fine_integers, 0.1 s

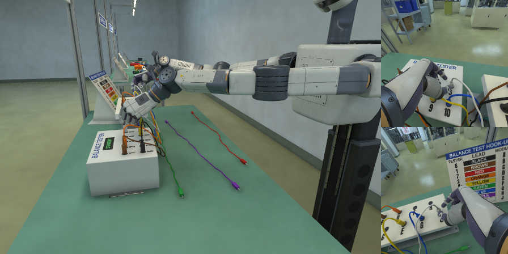R 756 -525 196, 34 66 -67, 87 -49 -4, 6, tips 17 32 123, 16 61 125, 6 45 63, -10 43 56, -22 42 51. L 803 -102 157, 30 -47 -83, -87 -50 -4, 8, tips 15 -31 124, 16 -63 125, 7 -43 73, -10 -41 63, -21 -40 57. Camera 781 760 421, -22 -92 -33, -97 24 0
75621,-52481,19589,-21869,-12594,-9499,567,1718,3235,12347,1649,6088,12545,637,4515,6284,-975,4279,5631,-2180,4194,5095,80272,-10197,15689,23894,-14058,7634,773,1493,-3054,12404,1600,-6308,12514,657,-4345,7250,-988,-4129,6272,-2115,-3951,5745

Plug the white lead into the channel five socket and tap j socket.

72708,-53378,21575,-23013,-14678,-7793,1083,1585,2820,12399,1502,6535,12509,637,4398,6854,-974,4120,6144,-2123,4028,5557,76356,-6219,17976,24607,-15346,6025,1242,1506,-2700,12447,1532,-6635,12527,653,-4355,7331,-988,-4124,6444,-2115,-3907,5928
